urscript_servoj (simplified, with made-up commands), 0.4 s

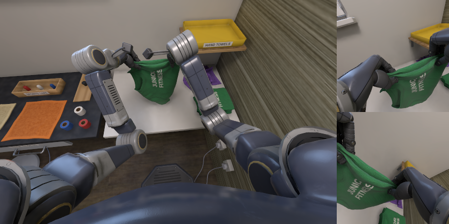R joints -1 47 -27 100 -5 -98 25, 574 -75 1163, 25 -5 -97, 97 1 25, 1, tips 15 36 126, 22 53 127, 2 51 127, -13 48 122, -28 49 110. L joints -27 42 29 104 5 -90 4, 574 80 1163, 22 -43 -88, -97 0 -24, 2, tips 15 -35 125, 21 -52 126, 1 -52 126, -13 -47 121, -27 -49 109. Torso joints 692. Base. Head -6 60. Camera 101 -7 1536, 49 -5 -87, -11 -99 0
right: servoj([-0.0190, 0.8284, -0.4764, 1.7478, -0.0825, -1.7076, 0.4409])
right: rq_move(251)
right: set_thumb([0.015, 0.036, 0.126])
right: set_index([0.022, 0.053, 0.127])
right: set_middle([0.002, 0.051, 0.127])
right: set_ring([-0.013, 0.048, 0.122])
right: set_little([-0.028, 0.049, 0.110])
left: servoj([-0.4758, 0.7270, 0.5042, 1.8168, 0.0829, -1.5669, 0.0614])
left: rq_move(249)
left: set_thumb([0.015, -0.035, 0.125])
left: set_index([0.021, -0.052, 0.126])
left: set_middle([0.001, -0.052, 0.126])
left: set_ring([-0.013, -0.047, 0.121])
left: set_little([-0.027, -0.049, 0.109])
set_torso([0.692])
set_base([0.000, 0.000, 0.0000])
set_head([-0.1060, 1.0477])

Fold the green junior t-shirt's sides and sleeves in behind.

right: servoj([-0.0821, 0.9009, -0.4837, 1.6381, -0.1149, -1.6433, 0.4932])
right: rq_move(255)
right: set_thumb([0.022, 0.086, 0.095])
right: set_index([0.018, 0.024, 0.111])
right: set_middle([0.005, 0.035, 0.118])
right: set_little([-0.028, 0.050, 0.109])
left: servoj([-0.3894, 0.7890, 0.5147, 1.7482, 0.1303, -1.5420, -0.0235])
left: rq_move(255)
left: set_thumb([0.021, -0.083, 0.097])
left: set_index([0.018, -0.024, 0.111])
left: set_middle([0.005, -0.038, 0.117])
